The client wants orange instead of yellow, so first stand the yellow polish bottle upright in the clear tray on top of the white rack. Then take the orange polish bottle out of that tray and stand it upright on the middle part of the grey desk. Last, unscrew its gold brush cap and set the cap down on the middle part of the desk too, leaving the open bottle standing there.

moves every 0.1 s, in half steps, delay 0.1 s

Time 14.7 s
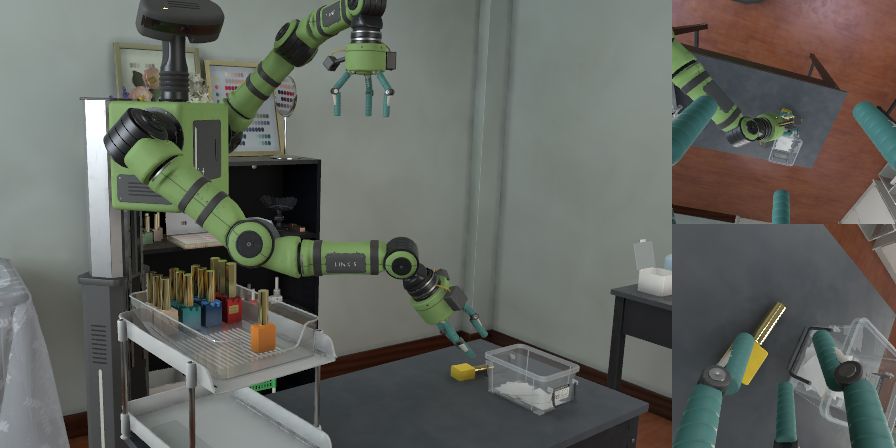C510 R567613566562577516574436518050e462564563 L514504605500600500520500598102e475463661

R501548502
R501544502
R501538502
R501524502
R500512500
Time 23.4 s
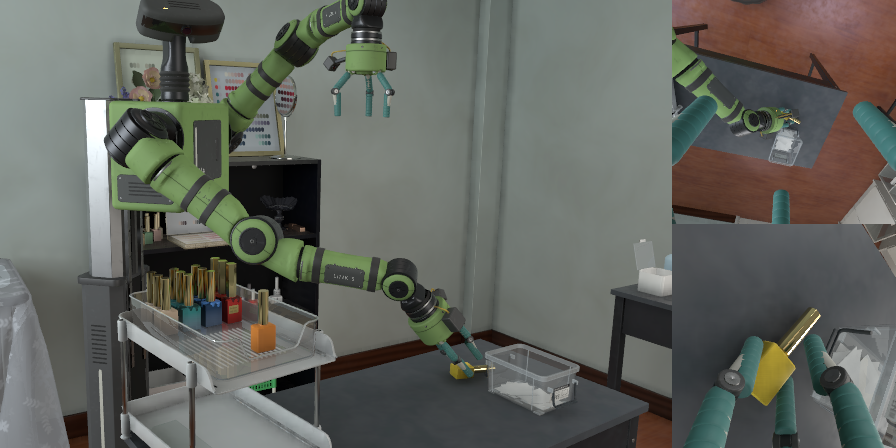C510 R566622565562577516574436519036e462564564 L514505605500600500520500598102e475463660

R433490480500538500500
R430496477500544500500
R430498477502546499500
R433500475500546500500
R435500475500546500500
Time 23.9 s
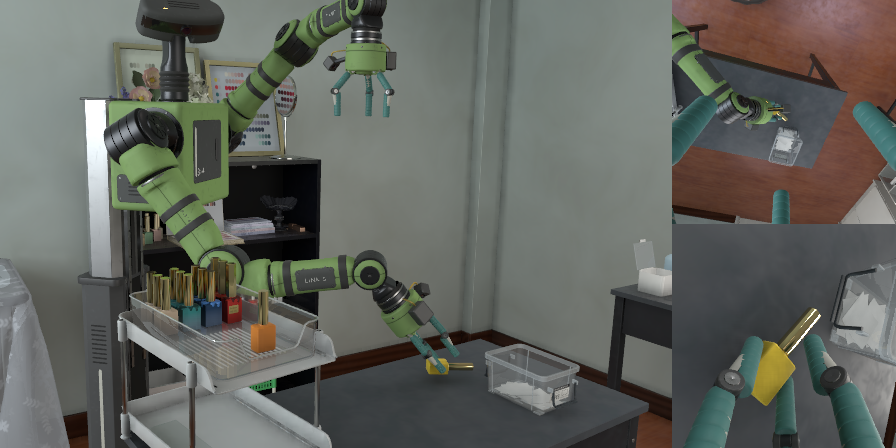C510 R552620561564577501577436501036e446579566 L514504605500600500520500598102e475463660

R435500475500546500500
R435500475499546498500
R435500475499546498500
R435500475500546500500e458518537
R435500475500546500500
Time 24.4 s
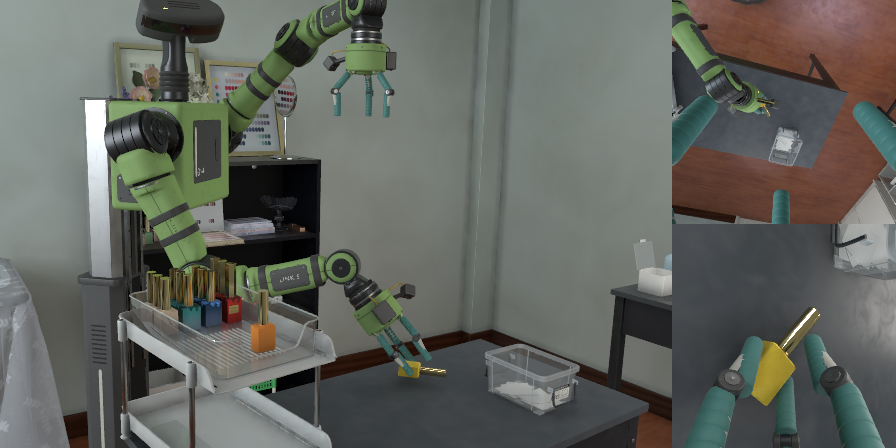C510 R539620556561576480572435476036e435586574 L514504605500600500520500598102e475463660

R435500475500544500500
R441502479500540500500
R455506482500532500500
R471512489500522500500
R485518493498512501500
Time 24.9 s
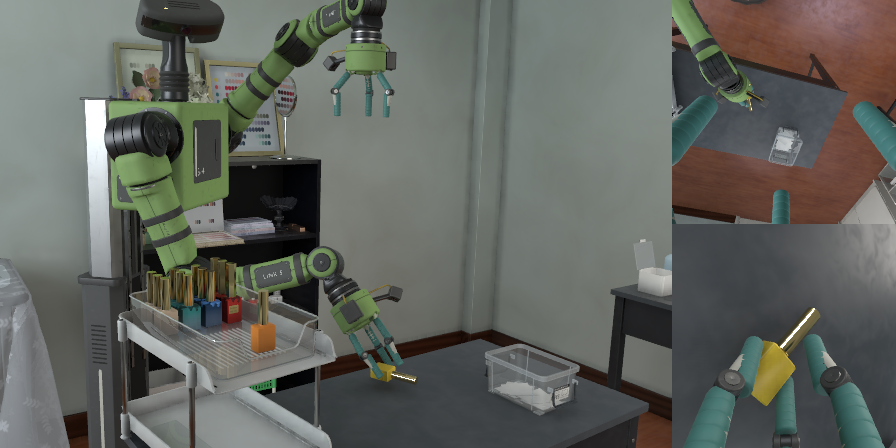C510 R526620552553576463562436455036e428589582 L514504605500600500520500598102e475463660

R490524497500506500513
R496520499
R498512501500500500500
hold
R500498500
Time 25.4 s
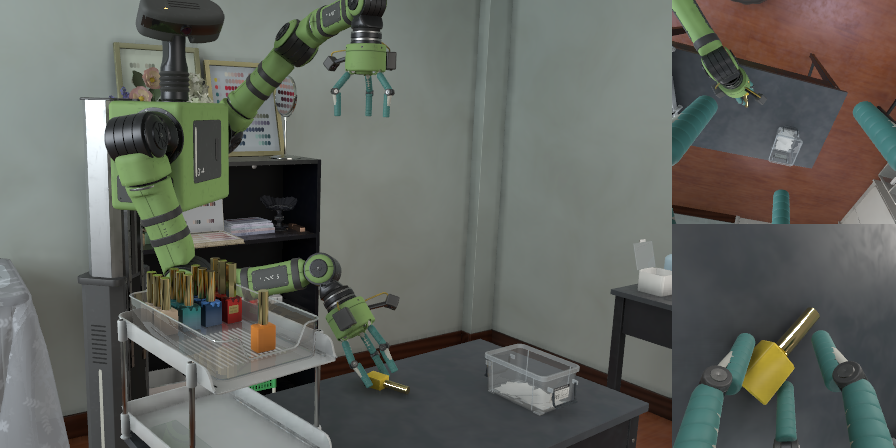C510 R524624551551576460559435452049e426589583 L514504605500600500520500598102e475463661

R500480500
R501462497501500502500
R506450498503494508500
R509452495506488515497
R512466493510482522500e548486469
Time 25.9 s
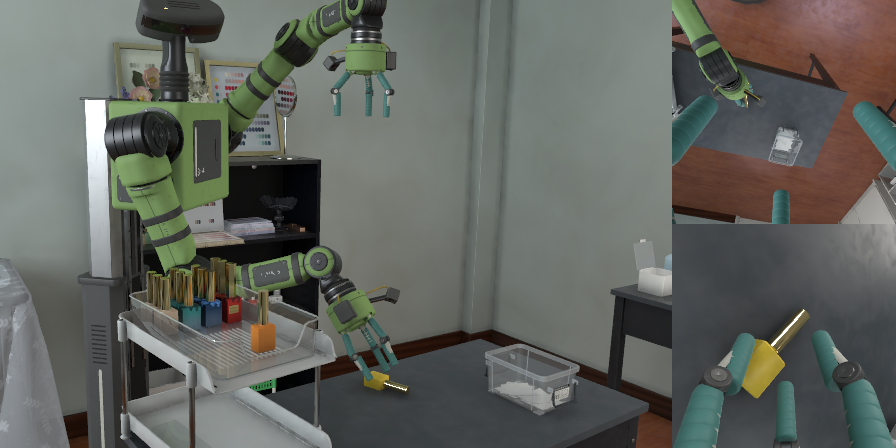C510 R524619551550577460560436452049e428589584 L514504605500600500520500598102e475463661

R514478493512478527500e556480460
R516490492514476531500
R516492492512474534500
R516494492514474533500
R516492492514472533497
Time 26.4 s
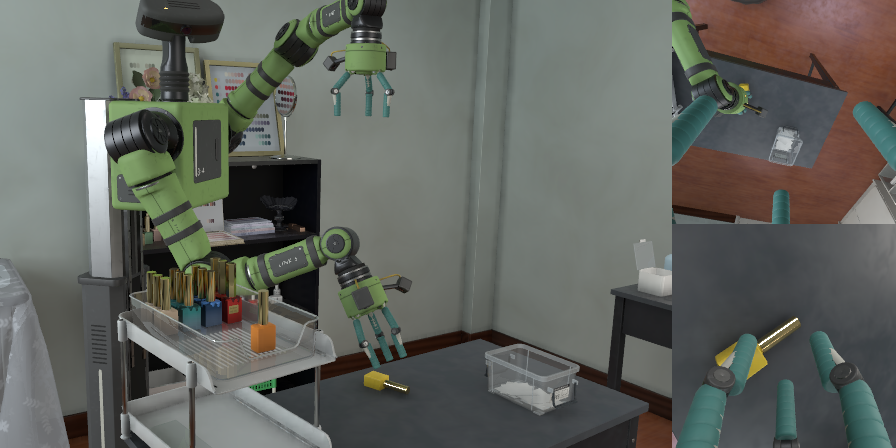C510 R527614549539588474578453458046e439584576 L514504605500600500520500598102e475463661

R516492490514472533500
R516492490514472531497
R516492490514474531500
R516492492514474531500
R516492492512476532500
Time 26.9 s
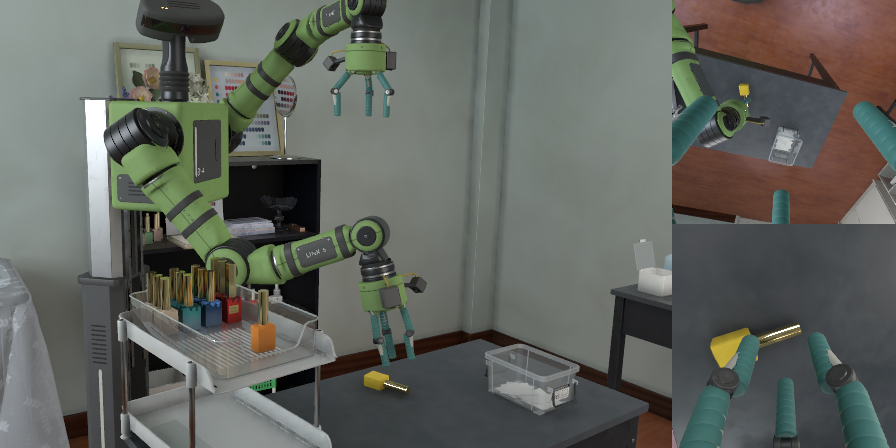C510 R530613547521597489593477472042e452575569 L514504605500600500520500598102e475463661

R514492491511476530500
R511494494509480524500
R506494493508486516500
R503496497505492509500
R502498499
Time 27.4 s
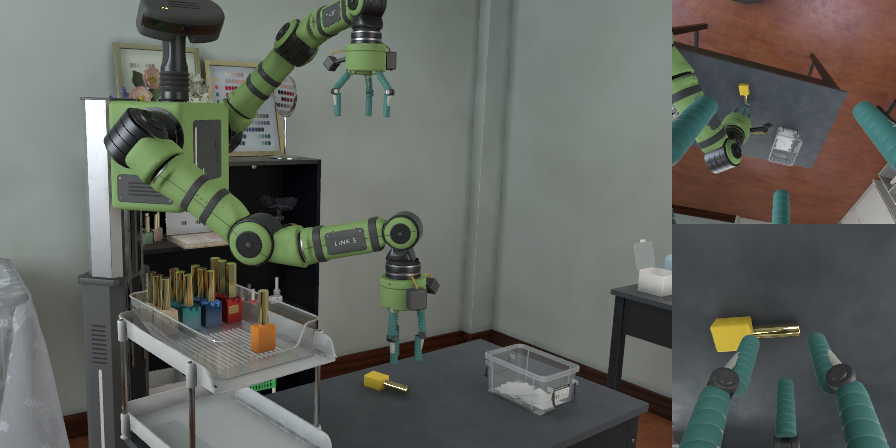C510 R533611545502600499599498487042e464561563 L514504605500600500520500598102e475463661

hold
hold
hold
R502518499500500500496
R502536499500502500494
R501550497
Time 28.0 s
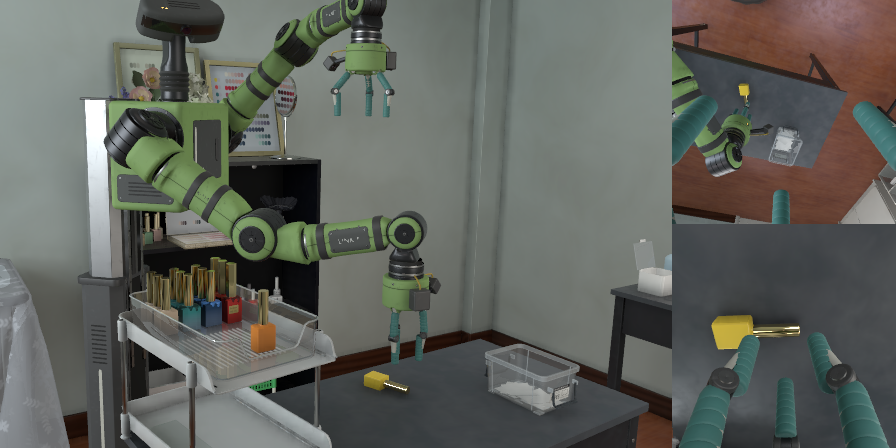C510 R533611545500600500599500488042e465560562 L514504605500600500520500598102e475463661

R501552497
R499548498
R500544500
R500540500
R500536500500500500493
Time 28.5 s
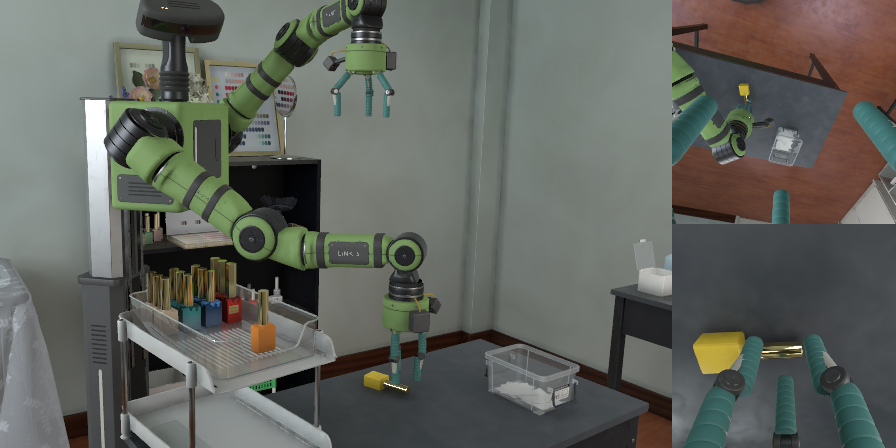C510 R533621545500600500599500487036e465559562 L514504605500600500520500598102e475463661

R494524502
R491512503
hold
R495500504
hold
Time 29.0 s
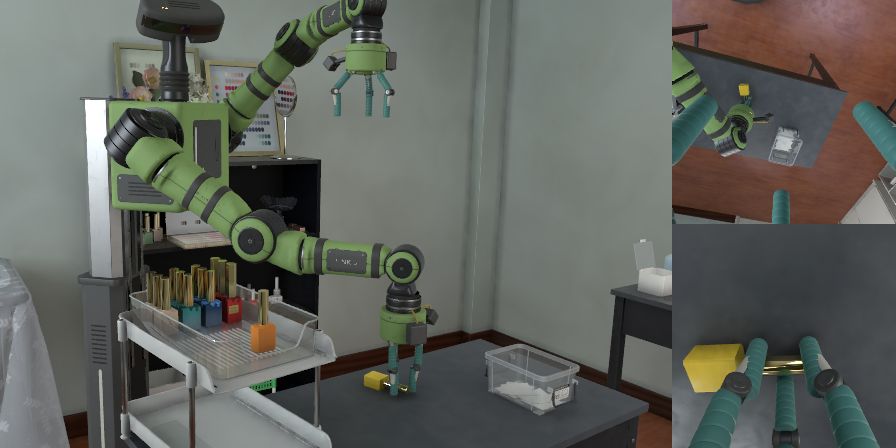C510 R532626545500600500599500487029e464561562 L514504605500600500520500598102e475463661

R499500503500500500487
hold
hold
hold
R500500500
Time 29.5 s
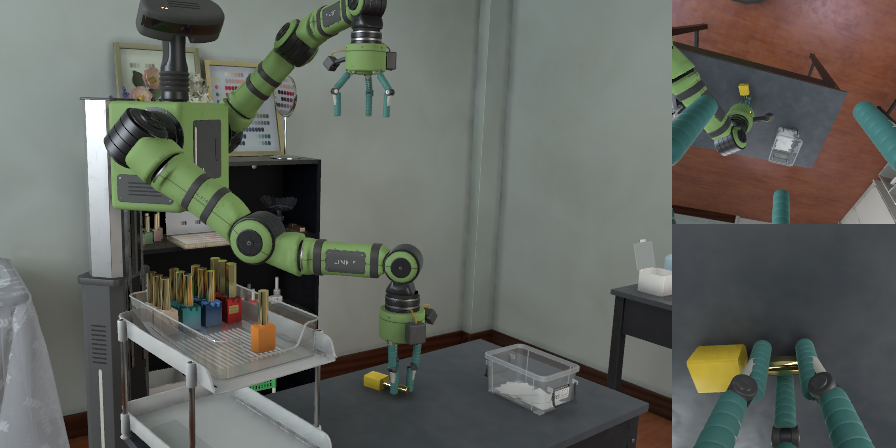C510 R532626546500600500599500487022e464561562 L514504605500600500520500598102e475463661

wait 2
R500480500497500499500
R501462497496500495500
R503450497485502482500
R505452496474502469500
R503456497463502456500
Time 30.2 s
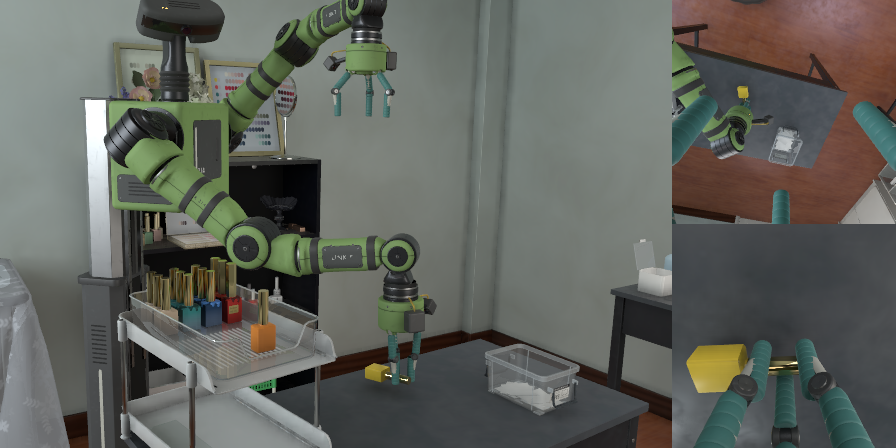C510 R532621545506600496599494487022e462564563 L514504605500600500520500598102e475463661

R504456499457502447500
R504458501456504444500
R504462505456504444500e408566521
R505470507453504443500
R503476509453502443500
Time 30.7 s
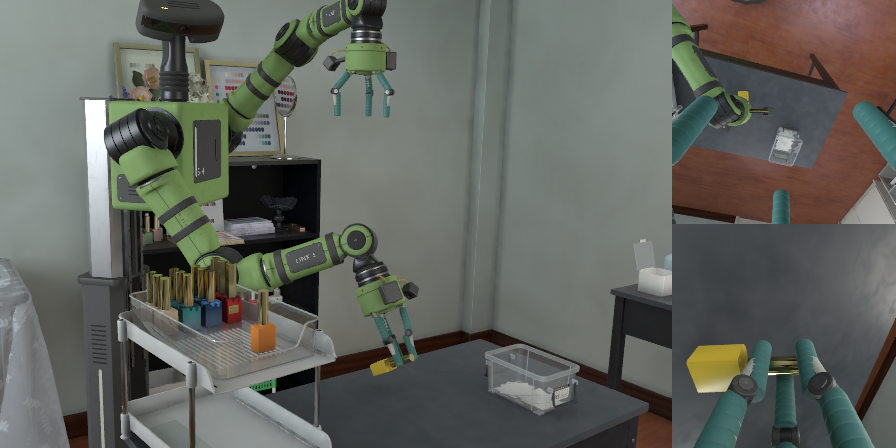C510 R533612545540585466589455493022e445581570 L514504605500600500520500598102e475463660

R504482511453502443500
R502482512453502443500
R503484514454502444500
R502486516454502444500e447518507
R502490516454502444500e466510500
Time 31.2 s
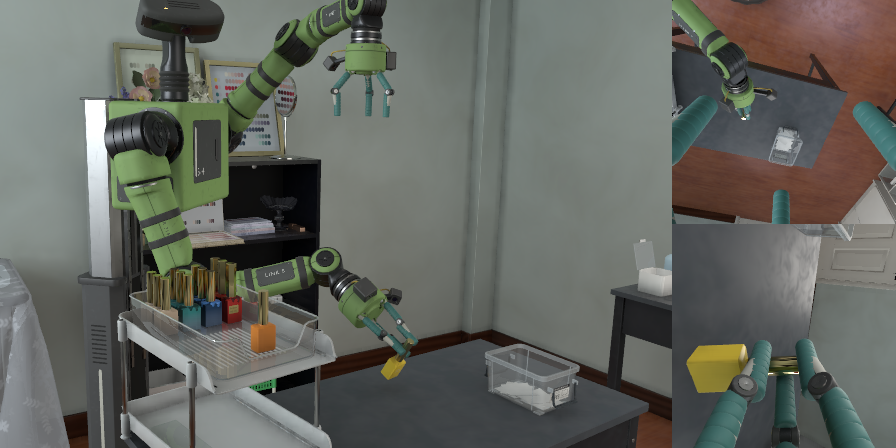C510 R534608547567546442564424512022e428589573 L514504605500600500520500598102e475463660

R500494517454502444500
R500498517461500452500
R500504517471500462500
R500514513482500475500
R500528506491500486500
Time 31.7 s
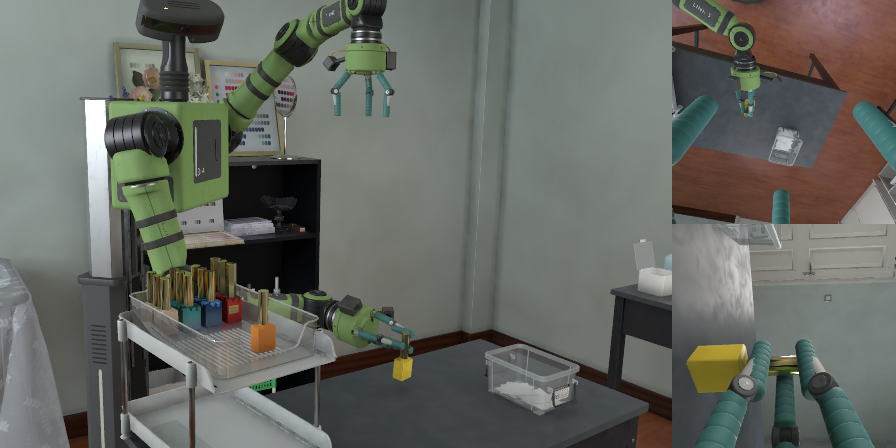C510 R534608551575504434536413535022e424590573 L514504605500600500520500598102e475463661

R501532504
R500526500
R500516500
hold
R500502500
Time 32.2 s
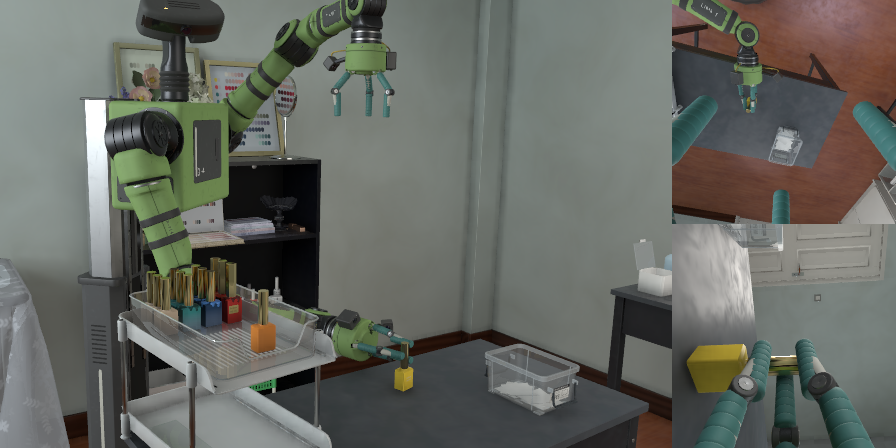C510 R534613551575500434532413537022e428589573 L514504605500600500520500598102e475463661

hold
hold
R500500500
R500502500500500500518
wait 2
R500502500
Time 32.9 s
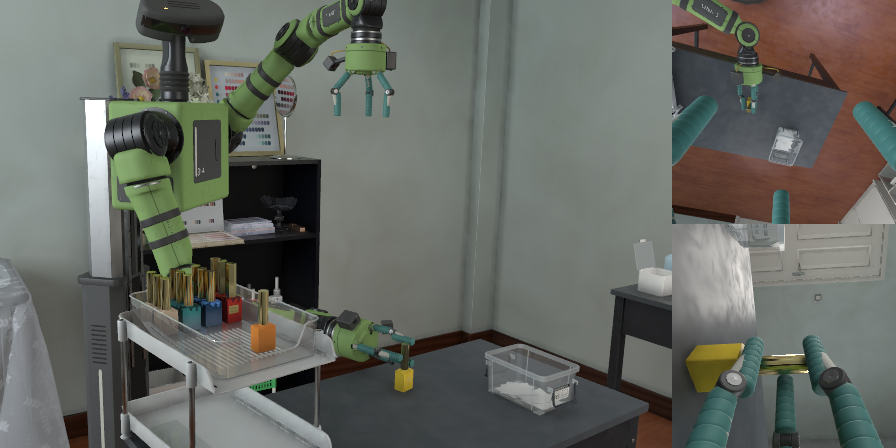C510 R534614551575500434533413537040e428589573 L514504605500600500520500598102e475463661

R500500500
R498480501
R494456502
R494424502501500504500
R494410500505500509500
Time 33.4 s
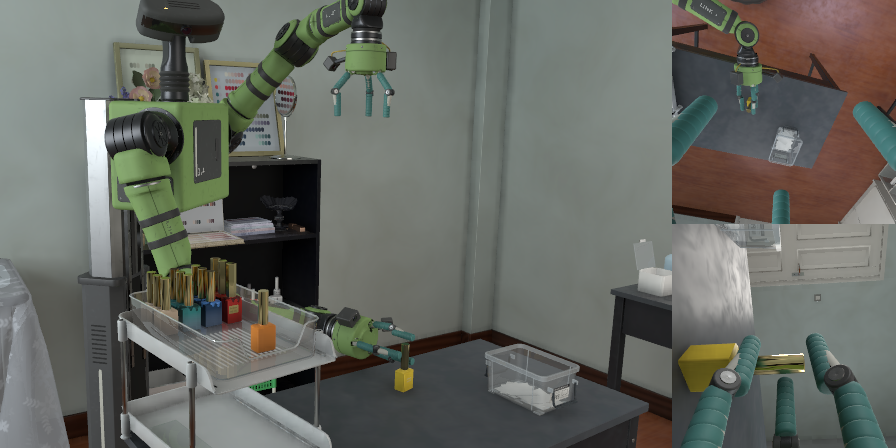C510 R534611551575500434533413537040e427589573 L514504605500600500520500598102e475463661

R499424496519500523500
R502454493531500538500
R503480490539498549500e515496531
R505492492543496554500e539490520
R506496493546496556500e561482510
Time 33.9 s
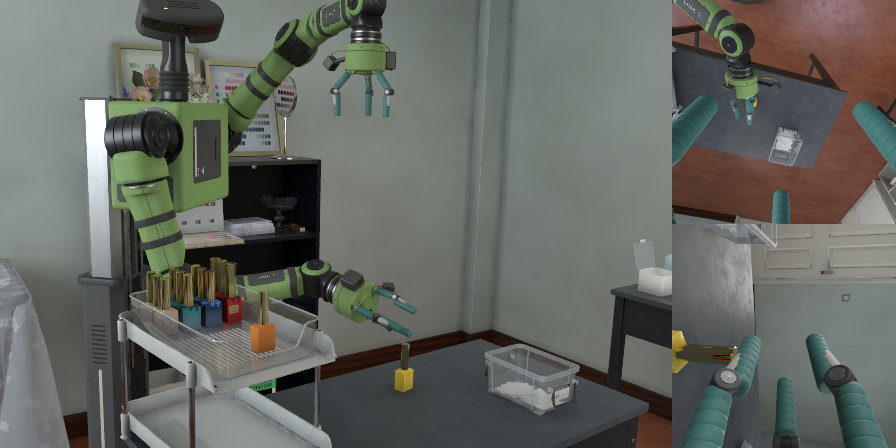C510 R533598551573523435548416524040e423590577 L514504605500600500520500598102e475463660

R507498495547496557500e577472508
R508498497547496557500e591462503
R506498498547496557500
R504500499547496557500
R501500497547496557505
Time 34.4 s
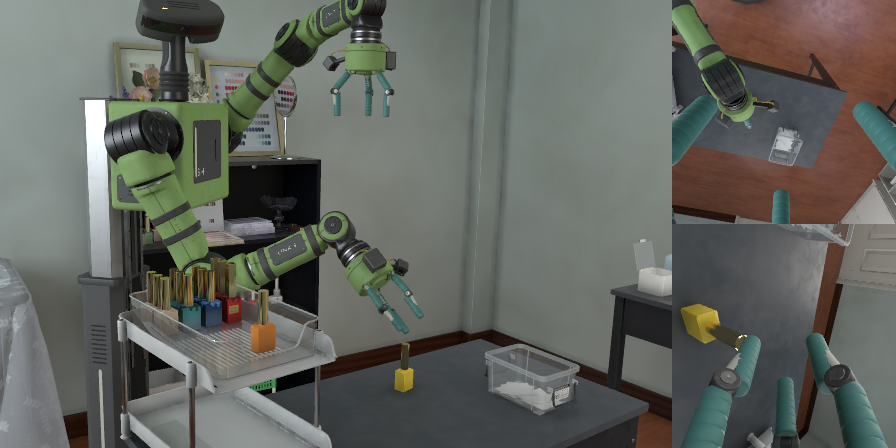C510 R534597549555569452578438500040e439585578 L514504605500600500520500598102e475463660

R500502500546496556500
R498500501546498556508
R496502501545498554500
R496500501542498551500
R496500501535498543500
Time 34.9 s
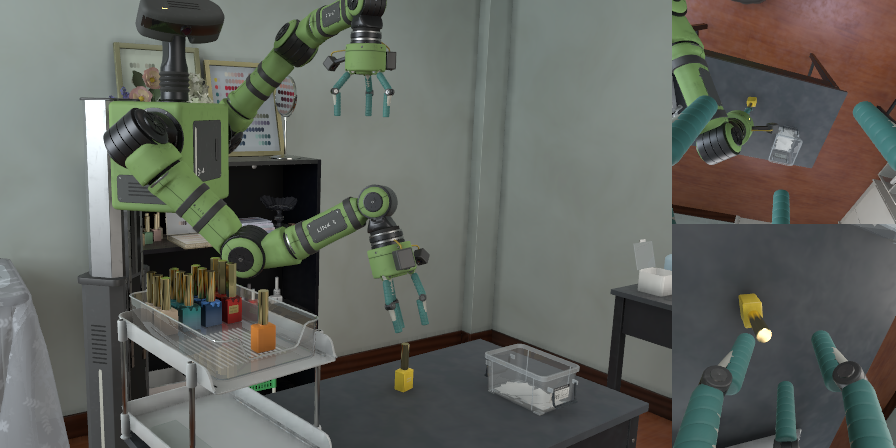C510 R535597549522596481596476488049e459569574 L514504605500600500520500598102e475463660

R497500503526498531500
R497500503515500518500
R498502501507500508500
R498500501
hold
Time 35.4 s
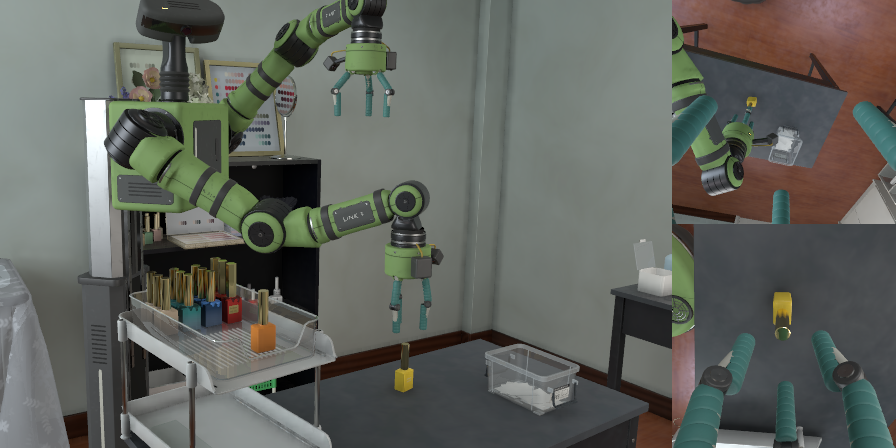C510 R534598549500600500599500486049e468556569 L514504605500600500520500598102e475463660

R500500500
hold
R500510500500500500489
R503528501
R503546503500500500485
R503558503
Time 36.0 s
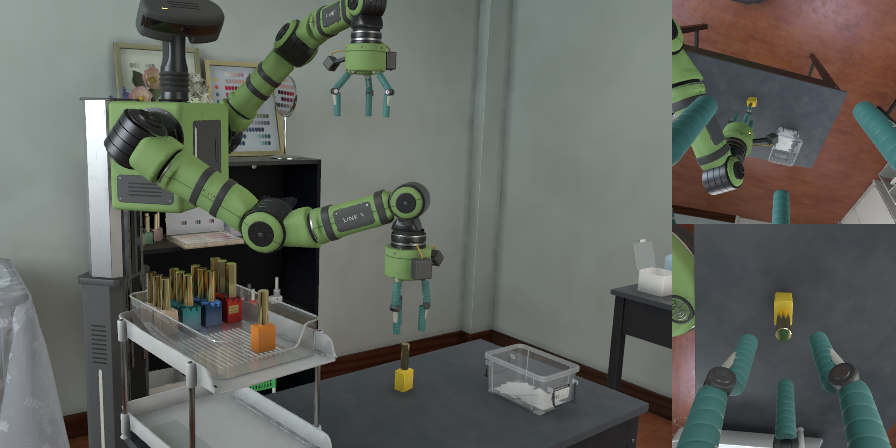C510 R534599549500600500599500486039e468557568 L514504605500600500520500598102e475463660

R503558501
R501554502
R500540500
R500524500
hold
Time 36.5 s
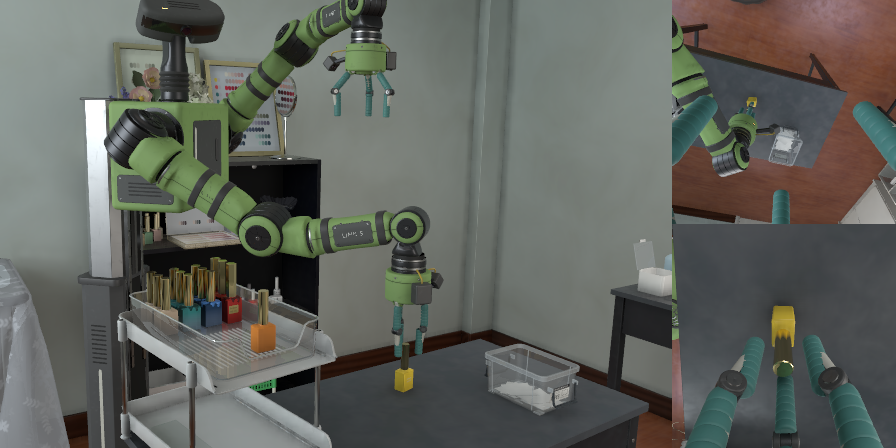C510 R534610550500600500599500486034e467559568 L514504605500600500520500598102e475463660

hold
R501500502500500500475
hold
hold
hold
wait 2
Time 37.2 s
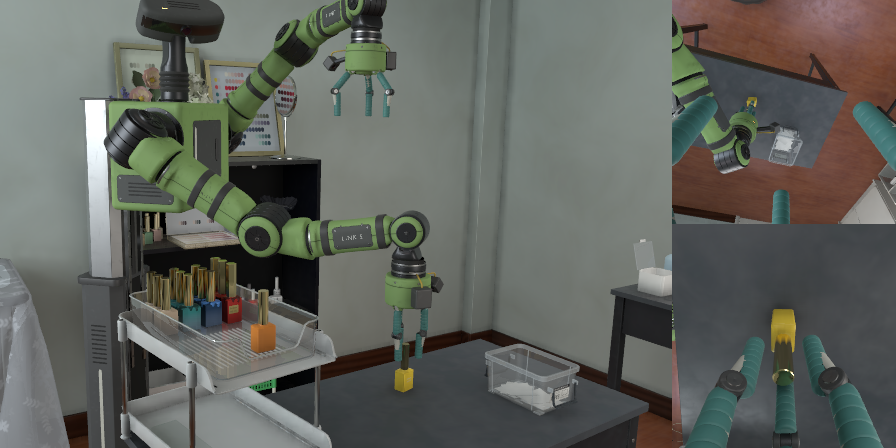C510 R534611550500600500599500486034e467559568 L514504605500600500520500598102e475463660

hold
hold
hold
R500500500500500500495
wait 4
R499478498
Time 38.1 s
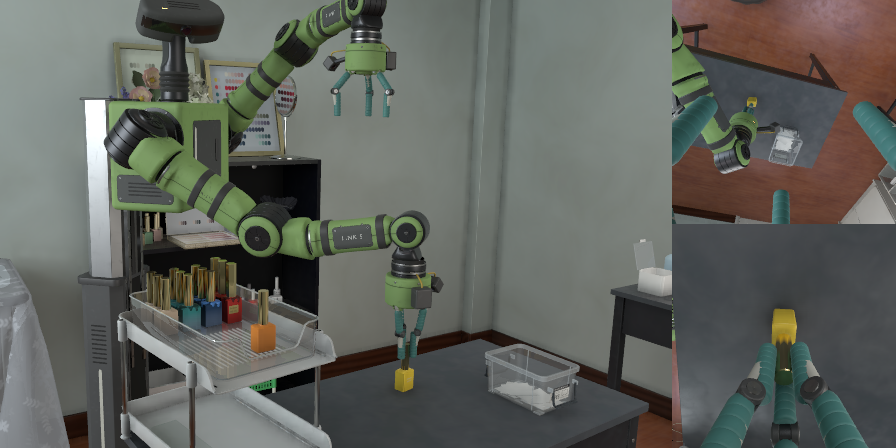C510 R534611550500600500599500486013e467559568 L514504605500600500520500598102e475463660

R499454496
R498420490500504500500
R496396482500508500500
R497378474500514500500
R495372468500516500500e526450490
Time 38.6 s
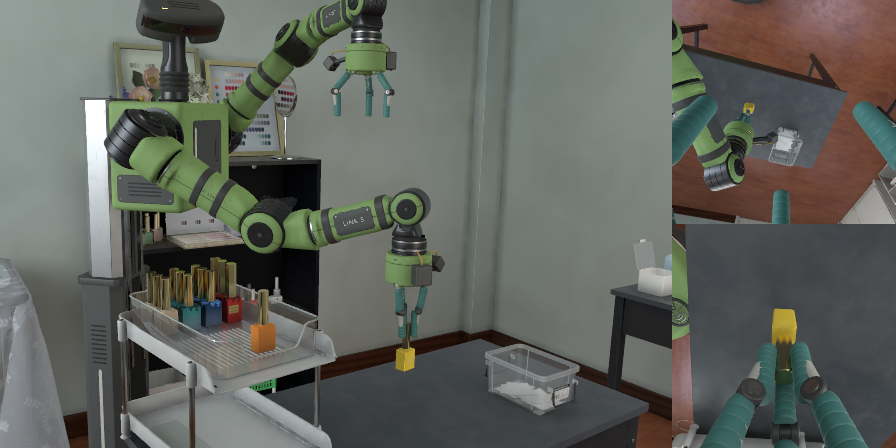C510 R534598548501600500599499484013e468557568 L514504605500600500520500598102e475463660

R496382465500516500500e535436519
R495396470500514500500e536428540
R492408473501514502500e534420547
R484402468499516503500e532410541
R476394458499518503500e529402528
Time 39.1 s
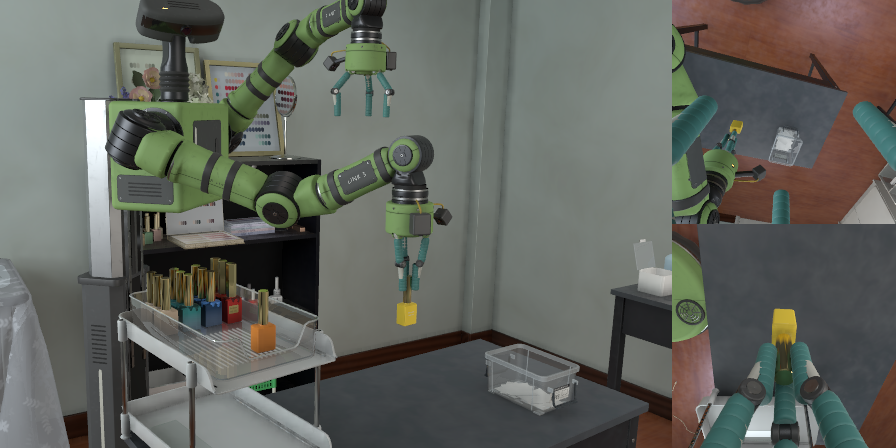C510 R533575541501600500596499473013e475544572 L514504605500600500520500598102e475463660

R462392444499520503500e525400516
R450398433499520503500e515410507
R436414423499522503500e510424498
R423430417501522502500e505440490
R411448413500522500500e504448488
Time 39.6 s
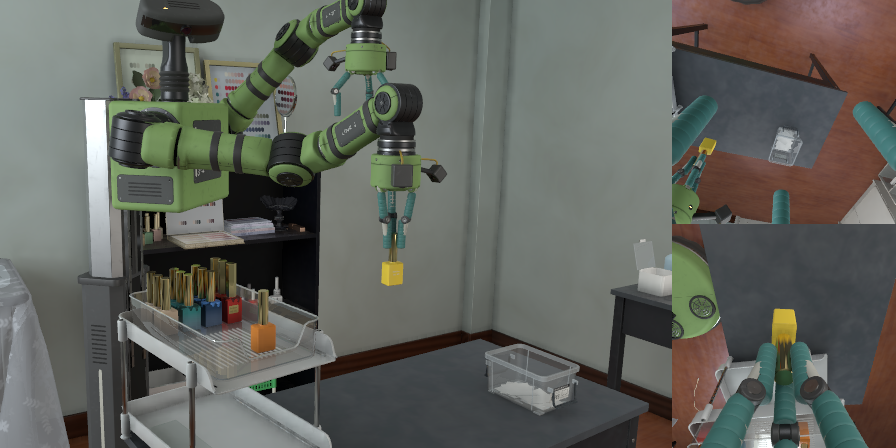C510 R524554529501600500591499459013e479525575 L514504605500600500520500598102e475463661

R402460412500520500500e503454486
R395470417498520501500e500450489
R388478422499520503500e499448485
R383486430499520503500e497444491
R379492436499518503500e495442487
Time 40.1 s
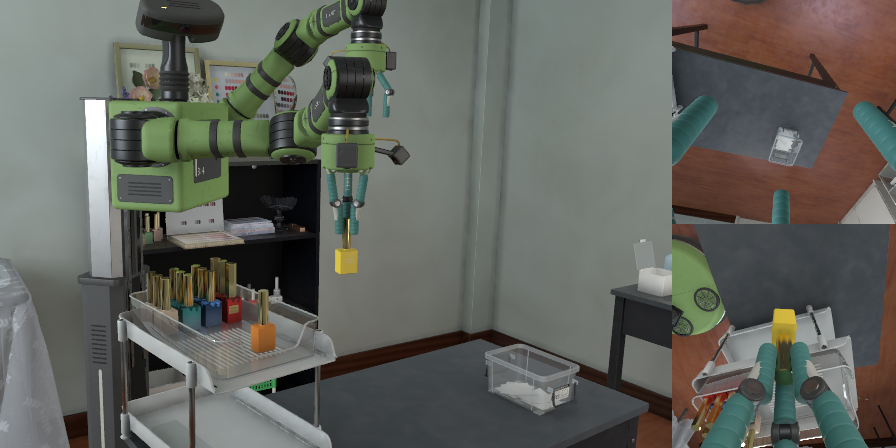C510 R503546511501600500584499446013e480515573 L514504605500600500520500598102e475463661

R374498442499518503500e494450483
R371500445499518503500e492452473
R369504446499518503500e493470462
R374508446499518503500e492480456
R387528452499516503500
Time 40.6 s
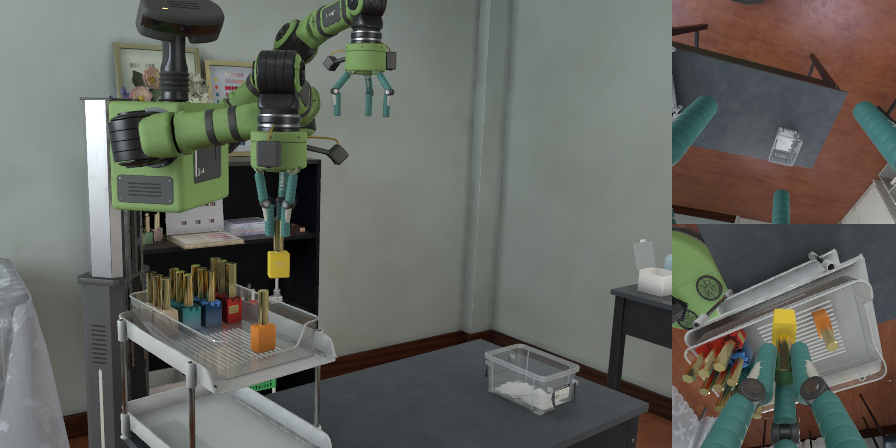C510 R477545500501600500576499435013e478504569 L514504605500600500520500598102e475463660

R405550460500514500500
R435576473500510500500
R462590484
R485586493
R495570498
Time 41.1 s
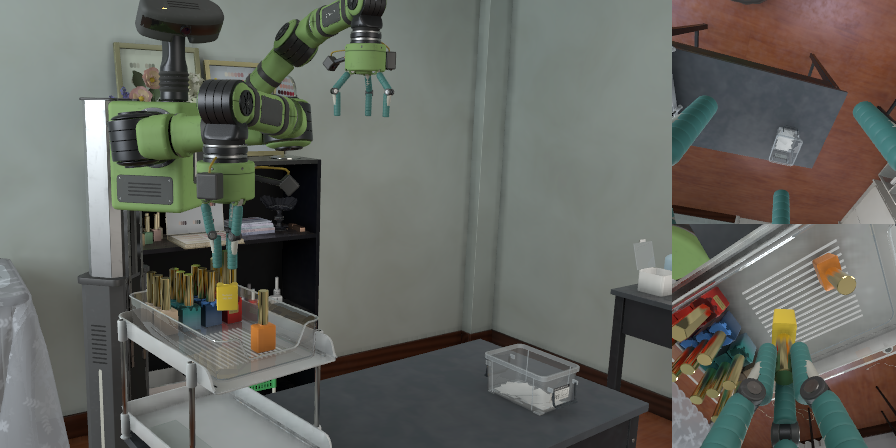C510 R461558493501600500571500429013e478508560 L514504605500600500520500598102e475463661

R497550499
R500538500
R500530500
R500524500
R500516500
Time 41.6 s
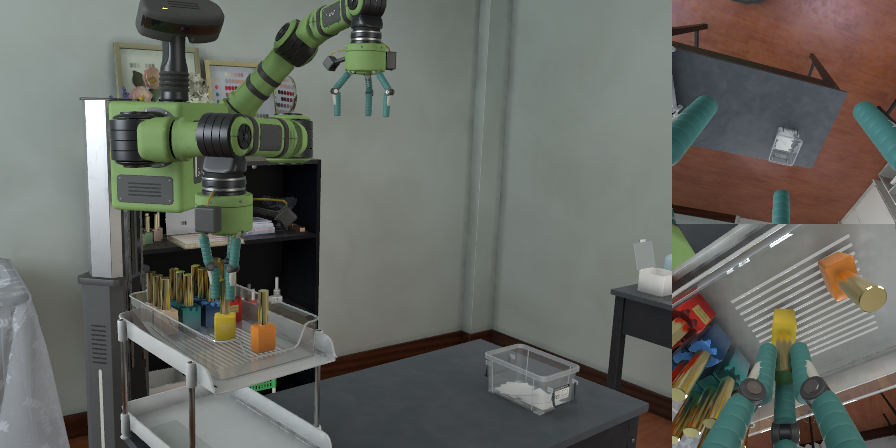C510 R461569492500600500571500429013e478515560 L514504605500600500520500598102e475463660

hold
hold
hold
R501502497500500500500
hold
hold
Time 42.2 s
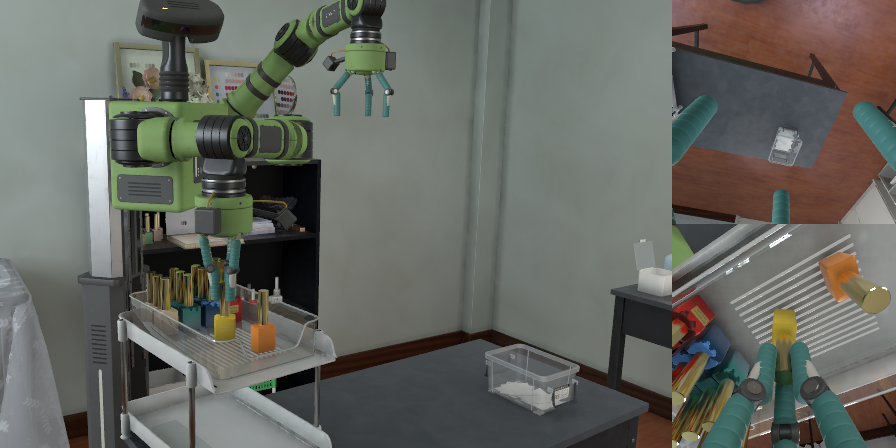C510 R461569493501600499571499429013e478515560 L514504605500600500520500598102e475463660

hold
R500500500
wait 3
R500500500500500500521
hold
hold
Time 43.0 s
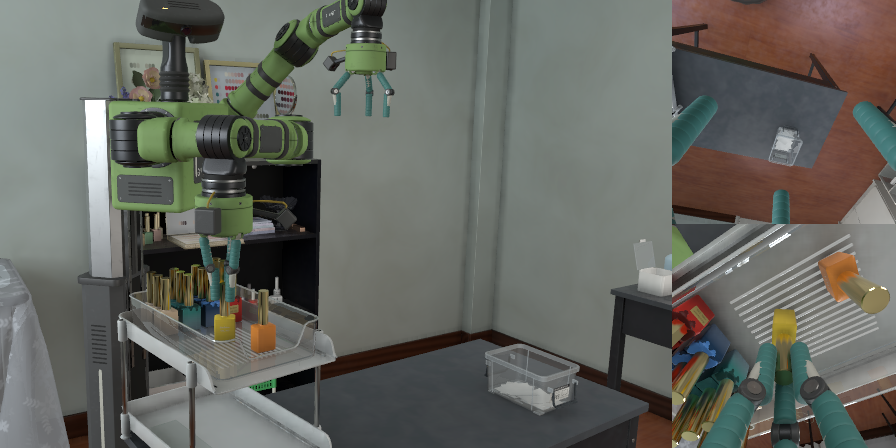C510 R461569493501600499571499429015e478515561 L514504605500600500520500598102e475463660

hold
hold
R500490500
R500474500501500502500
R506446498
R512418493501500502509
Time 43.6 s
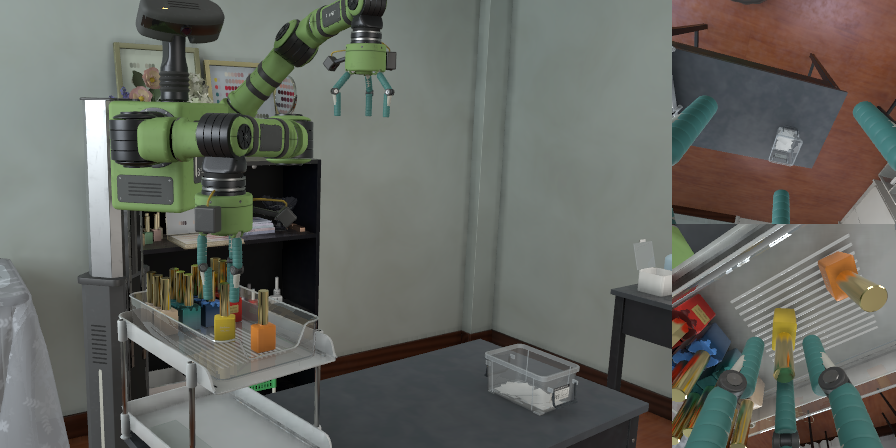C510 R461567493500600499571499429034e478515561 L514504605500600500520500598102e475463660

R535418479
R562442460500500500511
R575476454
R567496456
R547502472
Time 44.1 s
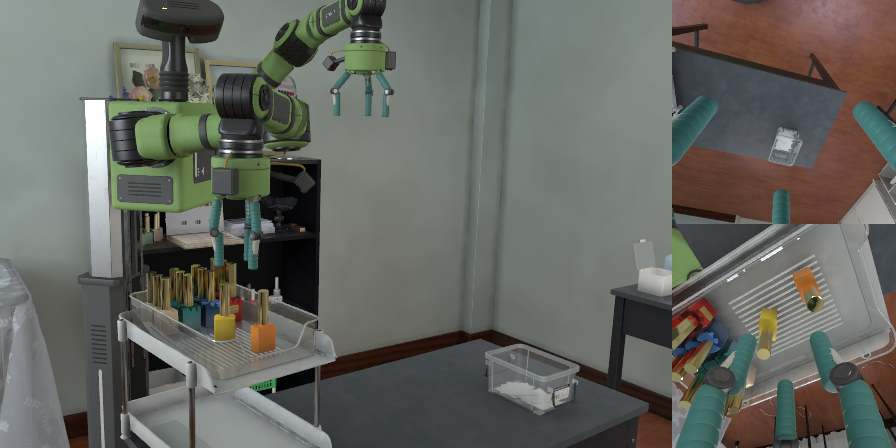C510 R469554488499600499571500429046e477508556 L514504605500600500520500598102e475463661

R525502487
hold
hold
hold
hold
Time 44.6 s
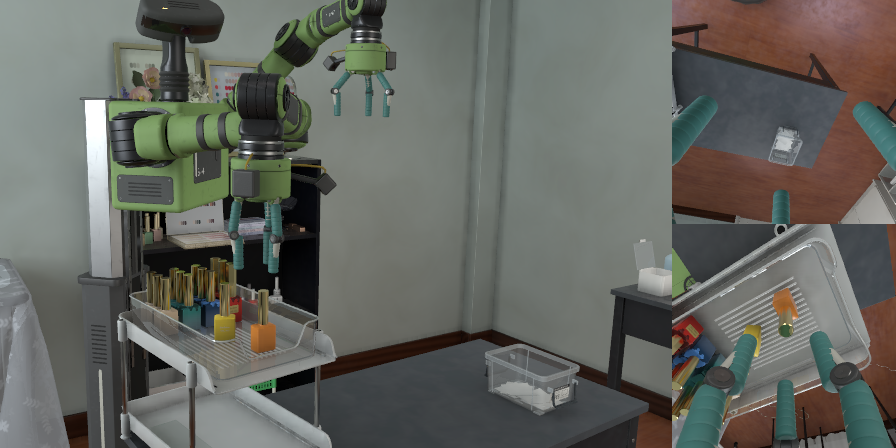C510 R475554484500600500571500429046e476508553 L514504605500600500520500598102e475463661

hold
R500504500500500500492
R502518499
R504538499500500500491
R506556498
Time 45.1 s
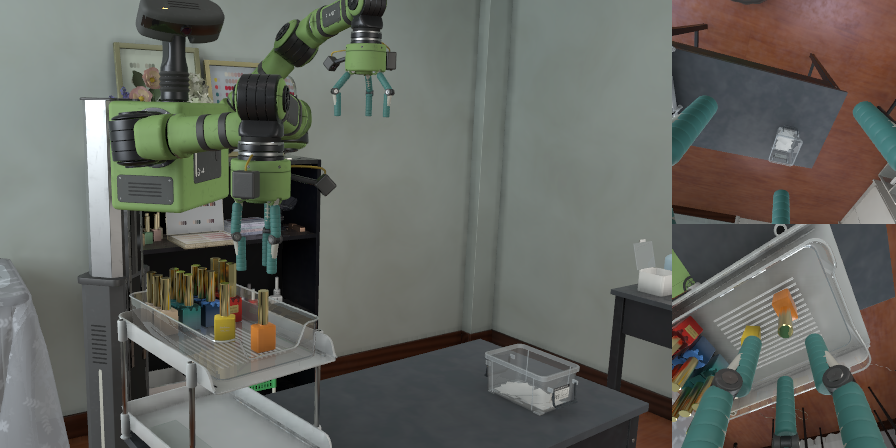C510 R475555484500600500571500429038e476509553 L514504605500600500520500598102e475463660

R505562496e503526501
R503560497
R500550500
R499534503
R500516500500500500497
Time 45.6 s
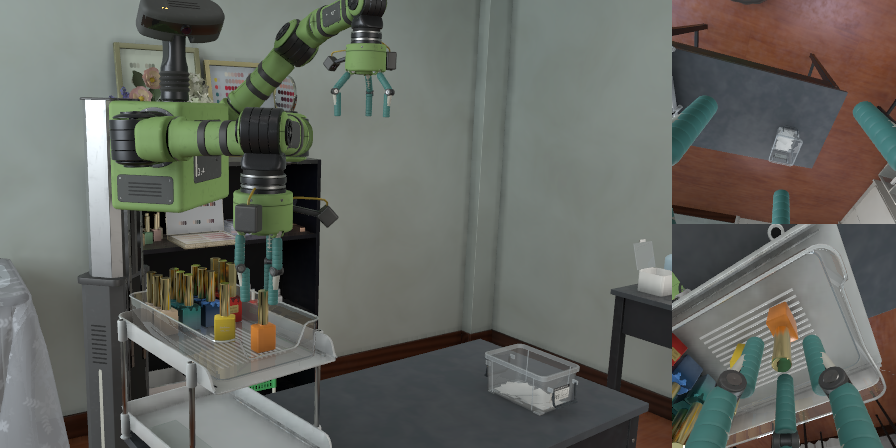C510 R476567483500600500571500429035e476514553 L514504605500600500520500598102e475463661

hold
R500500500500500500475
hold
hold
hold
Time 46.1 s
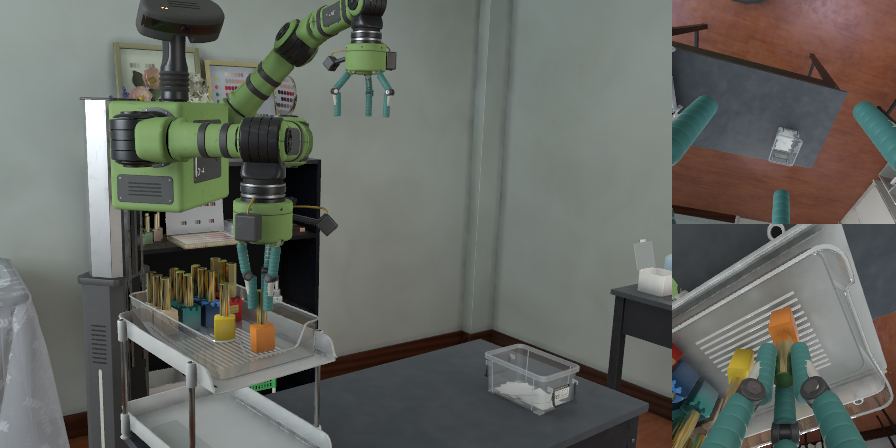C510 R476569484500600500571500429013e477515554 L514504605500600500520500598102e475463661

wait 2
R500478500500502500500
R500452500500506500500
R502416499500512500500
R503390501500518500500
R513376512500522500500
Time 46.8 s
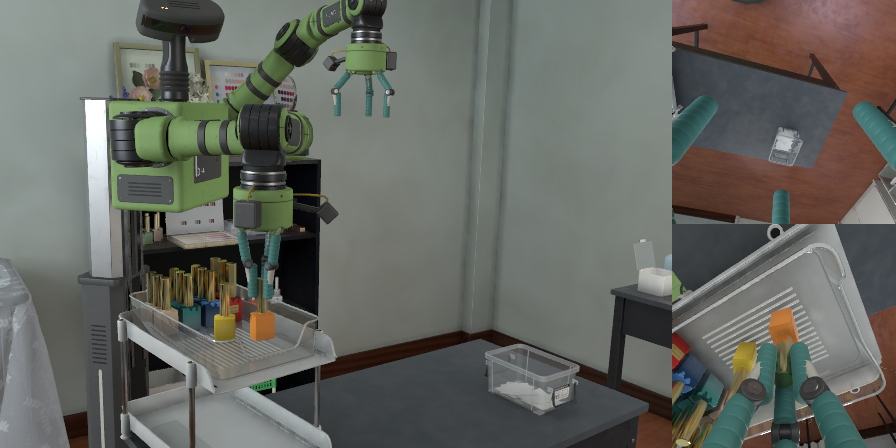C510 R476563484500600500569500427013e476512554 L514504605500600500520500598102e475463661

R529378528500526500500e492422518
R555400550500528500500e495428540
R577426570500530500500e501446555
R592458583500528500500e507478566
R601482591500526500500e511498566
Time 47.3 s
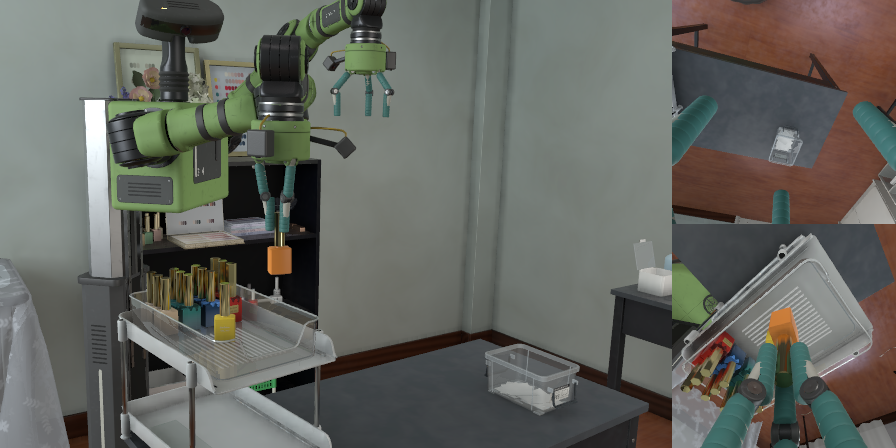C510 R483540490500600500554500416013e475499558 L514504605500600500520500598102e475463660

R606496591500524500500e510506562
R604502592500526500500
R604504592500526500500
R602510593499526498500
R596534586499528498500
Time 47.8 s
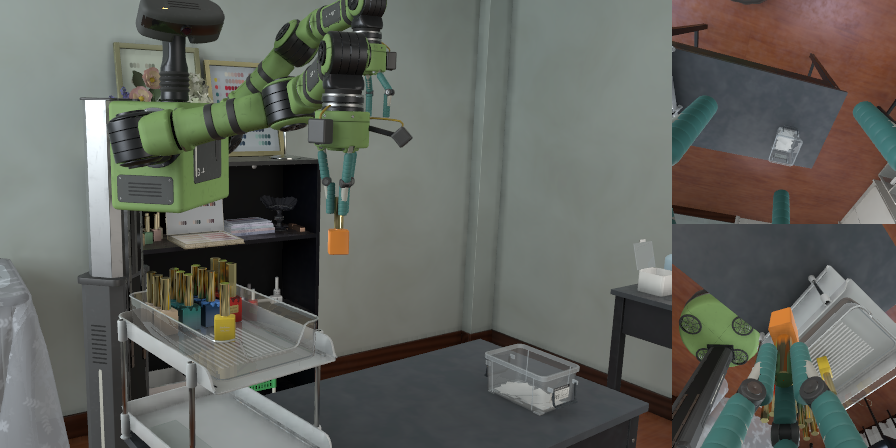C510 R505538509499600499537500407013e477499571 L514504605500600500520500598102e475463660

R585562575501530497500
R562596552502530499500
R537618531502530499500e508556523
R516632513500526500500e505560524
R504638505499526498500e505568519
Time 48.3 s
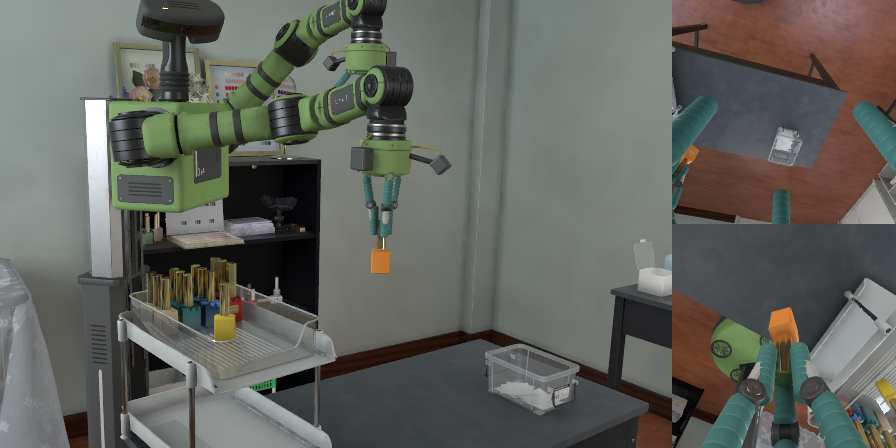C510 R521551524499600500517500402013e479507578 L514504605500600500520500598102e475463661

R500638500497524499500e502576512
R500638500500524500500
R500638500500522500500
R499640498500522500500
R499636498499522498500
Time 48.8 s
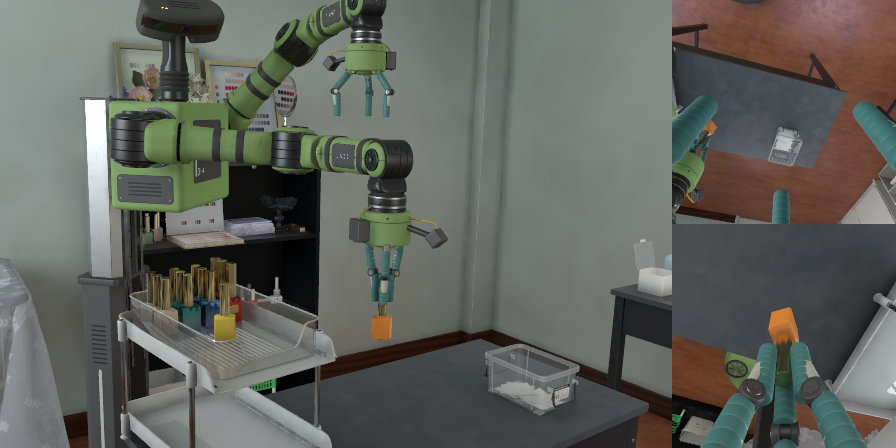C510 R522581524499600500499500400013e479522580 L514504605500600500520500598102e475463661

R499626498499522498500
R500602500499518498500
R500578500500514500500
R500554500
R501538502
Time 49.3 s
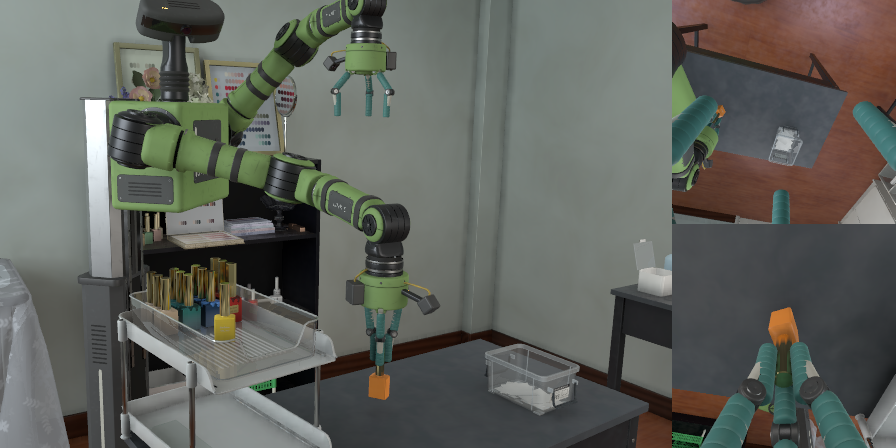C510 R522605524500600500485500401013e477535577 L514504605500600500520500598102e475463661

R500528500
R500522500
R500516500
hold
hold
